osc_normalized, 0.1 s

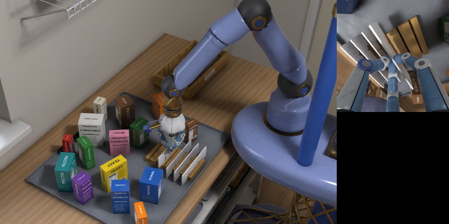R 351 286 85, 0 1 -100, 50 -87 -1, 0, tips 0 -6 146, 9 6 146, -6 3 146. Base. Camera -265 1335 1273, 39 -65 -65, -85 -52 1

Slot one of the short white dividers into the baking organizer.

[0.003, -0.006, 0.075, 0.000, 0.000, 0.000, 1.00, 0.000, 0.000, 0.000, 0.000, 0.000, 0.000, 0.000, 0.000, 0.000, 0.000, 0.000, 0.000]
